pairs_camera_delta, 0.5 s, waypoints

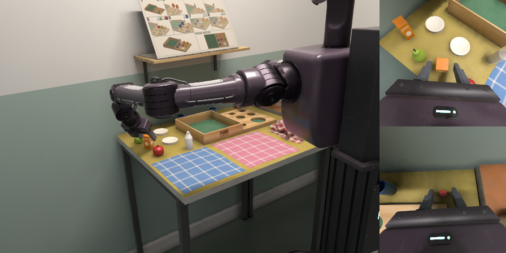R 269 -117 1708, -31 55 78, 83 -24 51, 45. L -176 43 1292, 31 50 81, 90 10 -41, 55. Base. Camera 539, -6 -93 -35

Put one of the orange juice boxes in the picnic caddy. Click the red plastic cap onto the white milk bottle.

R: position x=-3 y=+9 z=+9 rotation rx=+0.1 ry=-0.5 rz=-0.1 | L: position x=+4 y=+7 z=+11 rotation rx=+0.0 ry=+0.3 rz=-0.5 | base forward=+1 left=-1 turn_left=+0.0
